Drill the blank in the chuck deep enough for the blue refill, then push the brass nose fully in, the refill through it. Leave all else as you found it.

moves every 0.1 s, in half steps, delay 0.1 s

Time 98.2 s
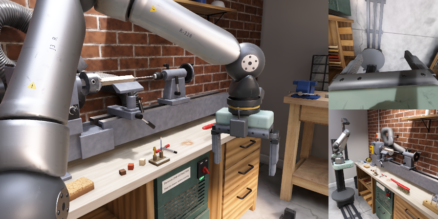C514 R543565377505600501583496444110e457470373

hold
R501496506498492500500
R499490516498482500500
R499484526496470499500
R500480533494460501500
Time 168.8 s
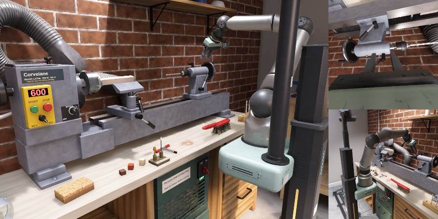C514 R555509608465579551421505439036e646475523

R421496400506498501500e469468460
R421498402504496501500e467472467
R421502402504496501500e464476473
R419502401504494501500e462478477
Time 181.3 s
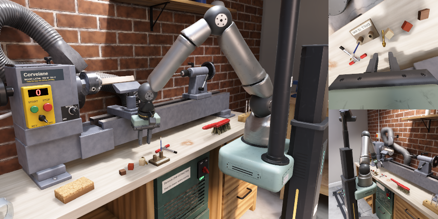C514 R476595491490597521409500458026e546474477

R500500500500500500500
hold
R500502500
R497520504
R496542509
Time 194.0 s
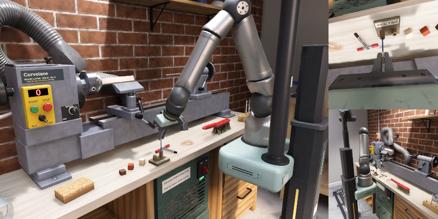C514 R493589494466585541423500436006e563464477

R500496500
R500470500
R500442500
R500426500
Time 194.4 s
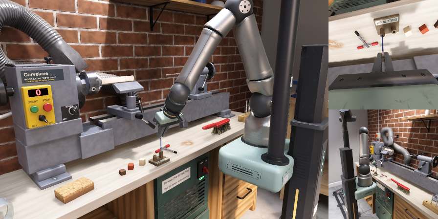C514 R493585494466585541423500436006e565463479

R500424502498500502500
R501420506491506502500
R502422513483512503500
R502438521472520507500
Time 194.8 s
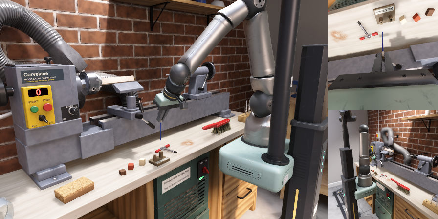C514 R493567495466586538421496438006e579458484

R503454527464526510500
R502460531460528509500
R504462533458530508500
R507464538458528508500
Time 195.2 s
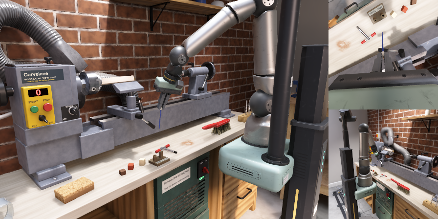C514 R494557501467592519412477459006e590456489

R510462547458528508500
R514462557458526508500
R518464566456524508500
R522464577454524506500
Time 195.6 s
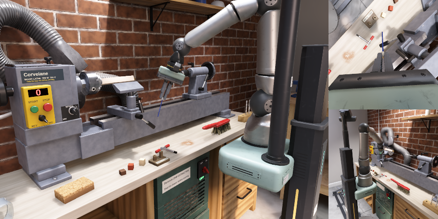C514 R496548513463593496408463488006e597456492

R522466588454524506500
R513470594456522508500
R501472596456522508500
R483474592457524510500
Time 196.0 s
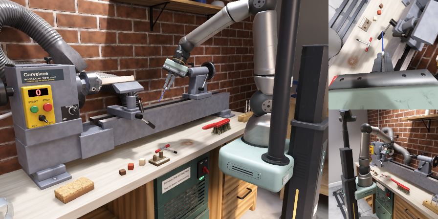C514 R500541533456585472410459518006e592456495

R467476589457524512500
R455478587459524515500e403532553
R445482585458526517500
R444484573463524515500
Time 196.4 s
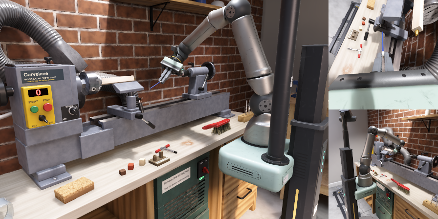C514 R492535552442569456420462546006e572461504

R447488565469520513500
R456490549476516510500
R467494535482514509500
R483496517
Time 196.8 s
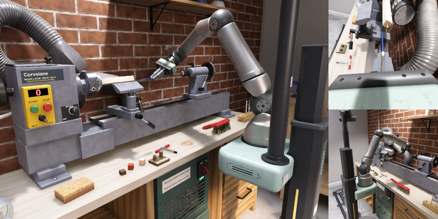C514 R481533565430553452431468565006e559470516

R493498505498502502500
hold
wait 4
R500502498
hold
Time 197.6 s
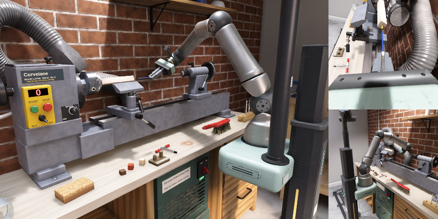C514 R480532567428551452433469567006e558471518

hold
hold
R491500496498498500500
R483500493498496500500
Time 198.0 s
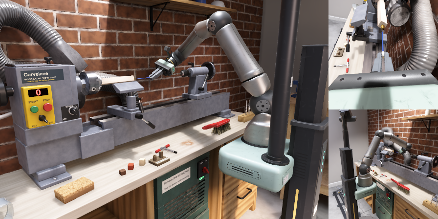C514 R480532566429551452433469567006e558471518

R481502490
R486500487
R486500487
R484500485
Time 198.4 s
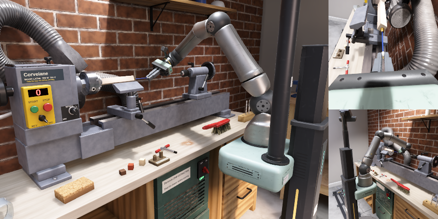C514 R476533564429550450431469566006e557472518

R478500478
R473500473
R471500470e491498482
R469500470
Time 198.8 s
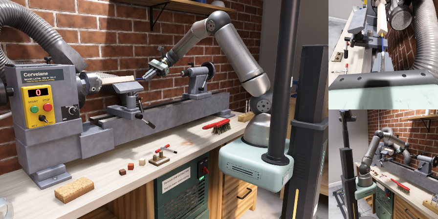C514 R471533559429550450431469566006e556471516

R469500470
R471500472
R476500475
R483500483
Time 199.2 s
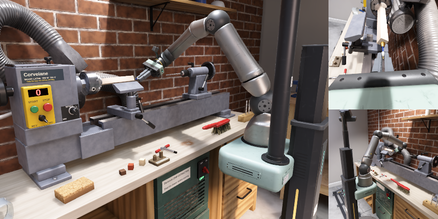C514 R464533552429550450431469566006e554471513

R488500488
R490500490
R493500493
hold
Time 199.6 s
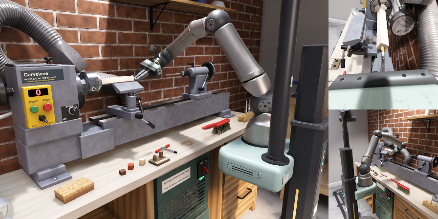C514 R462533550429551450432469566006e554471512

hold
R497500495500500502532
hold
hold
hold
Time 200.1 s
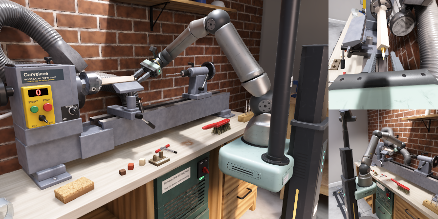C514 R462533549429550450432469566038e554471511

R512498512
R533492531
R561486546508496501500
R584484554519492506500
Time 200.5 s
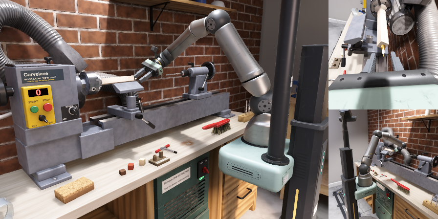C514 R465532553429550450432469566038e555470512

R600482555531488510500e540482501
R608482555539486511500e546478494
R612484551543484512500e552476493
R614484552544482512500e552478493
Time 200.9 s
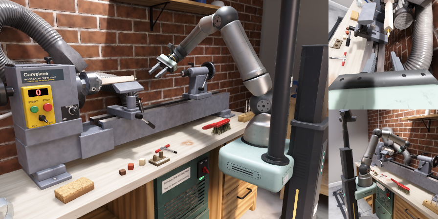C514 R486528565429555456430451552038e564466513

R617490550545482510500
R615496548545484508500
R618500546545484508500
R618504542546482506500
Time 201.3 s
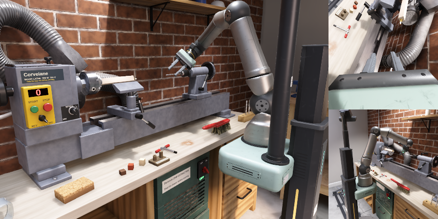C514 R511526576428562467431432522038e576462512

R618508542544482506500
R618510542544482506500
R617512548546484506500
R611514557545484508500
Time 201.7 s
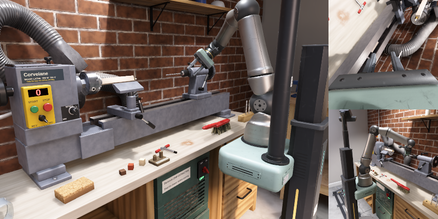C514 R537527586428566480434425489038e584460512

R603516570545486510500e496514546
R593516582544488512500
R580516592544490516500
R572516603543492518500
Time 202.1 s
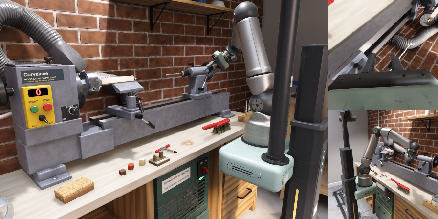C514 R560530602423564495444429457038e585463522

R561516601539494518500
R548512594536496517500
R532510579528498515500
R521508561520498514500e512538553
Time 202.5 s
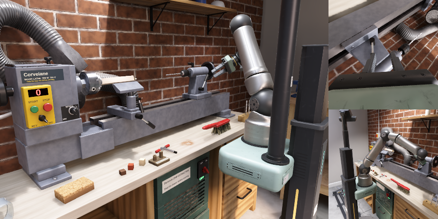C514 R574533624415552508456439434038e587473542

R511504539513498508500
R503502517506500503500
hold
hold
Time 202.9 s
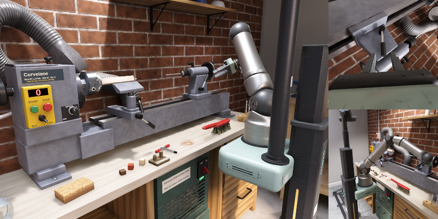C514 R577535633412546512461443428038e590479550

hold
hold
R481508505
R464518508
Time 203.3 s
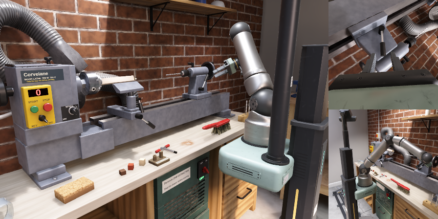C514 R577535633412546512461443428038e589478550

R458524508
R460522507
R460520505
R467518504
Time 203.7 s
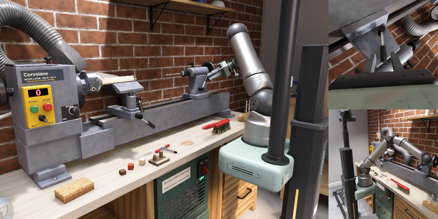C514 R567539635412545512461443428038e586479550

R481510505
hold
hold
hold
hold
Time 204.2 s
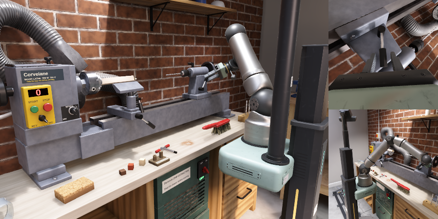C514 R564541635412546512461443428038e584480551

R500500500500500500462
hold
hold
hold
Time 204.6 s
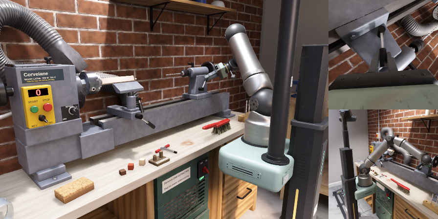C514 R564541635412546512461443428018e584480551

R497500495
R480500478
R457500457
R433500433500498500500e472464444
R418502418
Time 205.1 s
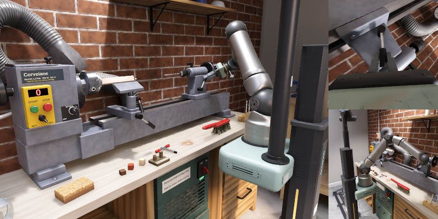C514 R560541632413546515459444428019e583477547

R414502413
R414502415
R416502415
R416502417
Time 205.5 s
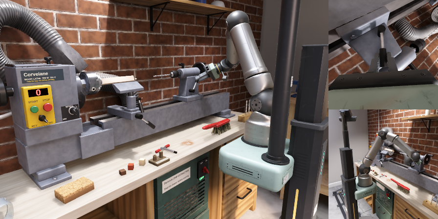C514 R545541616413546516457445428019e580469532

R423502423
R433502433
R450502450
R464500463498492498500
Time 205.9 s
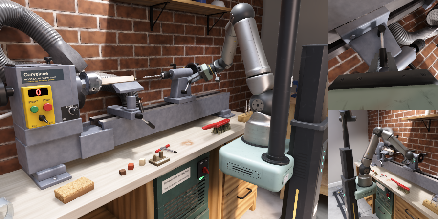C514 R533541604413546516458444428019e581463521

R478498476505494493500
R483494483513494486500
R483492483520494477500
R479490480526494470500
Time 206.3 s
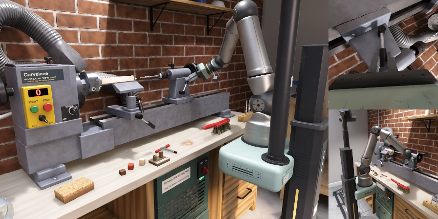C514 R530540601416551518455452425019e583461516

R476490475531494465500
R473492473536494462500
R471496470538494462500
R471498470536496462500
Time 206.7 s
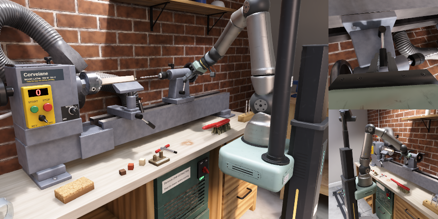C514 R526538597430564531447483417019e590458504

R475502473533496465500
R476504475528496471500
R478506478520496479500
R478506478515496486500
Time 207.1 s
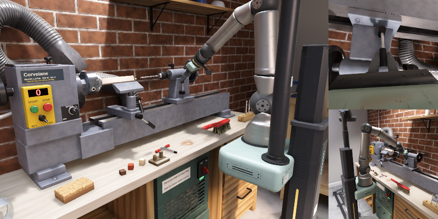C514 R522538593445570546447513416019e596456497

R481506482
hold
R486504487500496498500
hold
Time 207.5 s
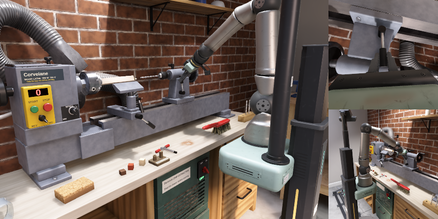C514 R521538592448570549447518417019e597456496

hold
R493502493500498498531
R501498496500500500500
R515482486
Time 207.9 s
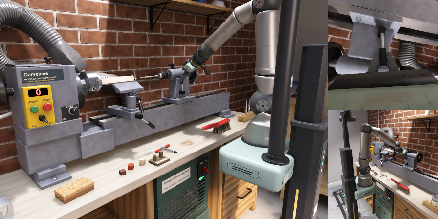C514 R521538591448570549447518417036e597456496

R531462477498498500500
R538446462491494496500
R541438457481492494500
R538440458475488493500
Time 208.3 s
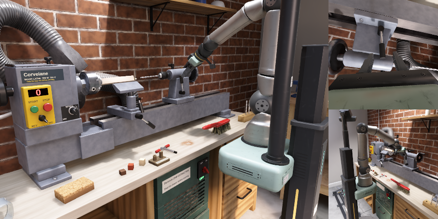C514 R528529585448573544449515415050e605456490

R529450465475486491500
R519464475477490494500
R513474482483492495500
R508486491491494496500
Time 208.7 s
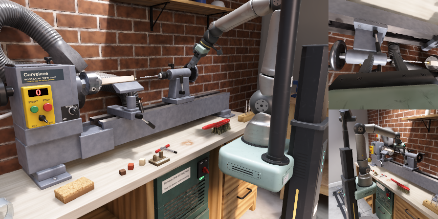C514 R534519579449582526457502410050e610457487

hold
hold
hold
hold
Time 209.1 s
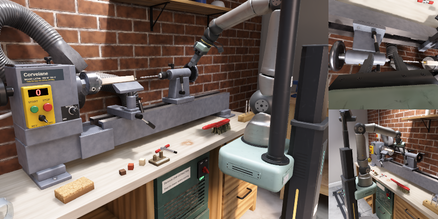C514 R534518578450583523459500409050e610456487

hold
hold
hold
hold
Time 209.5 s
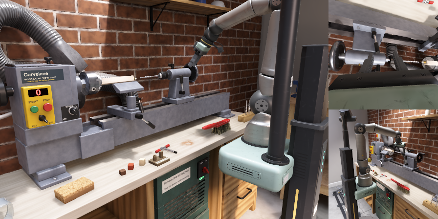C514 R534518578449583523459500409050e610456487

hold
hold
hold
hold
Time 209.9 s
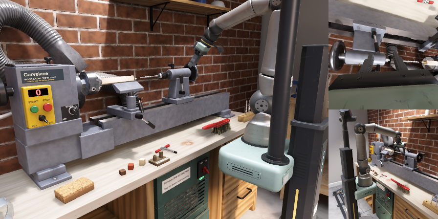C514 R534518578449583523459500409050e610456487

done
